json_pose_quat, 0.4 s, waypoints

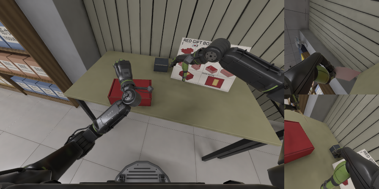R 577 -198 979, 13 7 -99, 89 43 14, 96, tips 15 -12 123, 21 106 124, 4 106 125, -13 107 122, -28 105 102. L 581 108 1012, 81 41 -41, -46 1 -89, 0, tips 15 -39 123, 21 -49 125, 4 -51 123, -13 -47 121, -27 -50 110. Base. Head 0 49. Camera 101 -1 1332, 66 0 -75, 0 -100 0
{"right": {"position": [0.577, -0.198, 0.979], "rotation": [0.036, 0.529, 0.845, 0.061], "gripper": 0.096, "thumb": [0.015, -0.012, 0.123], "index": [0.021, 0.106, 0.124], "middle": [0.004, 0.106, 0.125], "ring": [-0.013, 0.107, 0.122], "little": [-0.028, 0.105, 0.102]}, "left": {"position": [0.581, 0.108, 1.012], "rotation": [0.489, -0.665, 0.515, -0.232], "gripper": 0.000, "thumb": [0.015, -0.039, 0.123], "index": [0.021, -0.049, 0.125], "middle": [0.004, -0.051, 0.123], "ring": [-0.013, -0.047, 0.121], "little": [-0.027, -0.050, 0.110]}, "base": [0.000, 0.000, 0.000], "head": [0.001, 0.851]}

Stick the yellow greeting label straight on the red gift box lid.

{"right": {"position": [0.577, -0.199, 0.979], "thumb": [0.015, -0.013, 0.123], "ring": [-0.013, 0.107, 0.121]}, "left": {"position": [0.551, 0.052, 0.977], "rotation": [0.485, -0.659, 0.523, -0.241], "thumb": [0.019, -0.049, 0.120], "index": [0.021, -0.047, 0.124], "middle": [0.005, -0.047, 0.121], "little": [-0.028, -0.049, 0.110]}, "head": [0.003, 0.851]}
